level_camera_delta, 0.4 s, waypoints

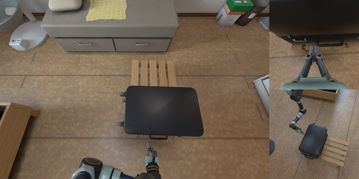R 98 769 -91, 2 71 71, 100 0 -3, 0. Base. Camera 1210, 0 93 36, 100 0 0

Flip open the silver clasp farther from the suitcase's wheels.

R661491503500500500500 B500500500
